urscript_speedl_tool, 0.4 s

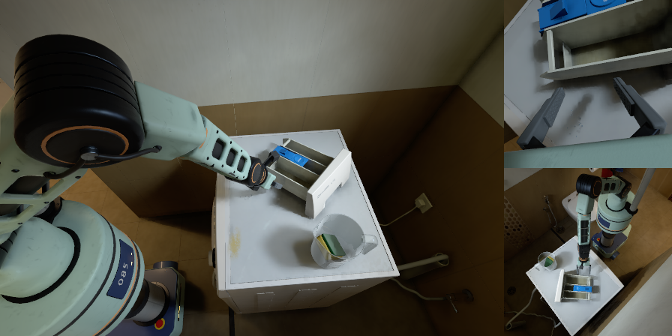R 43 669 439, 33 85 41, 79 -1 -61, 79. Camera 733, -2 81 59, 100 2 0

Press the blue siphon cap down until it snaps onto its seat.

speedl(in_tool([-0.001, 0.002, 0.008, -0.01, 0.00, 0.01]), a=5)
rq_move(4)
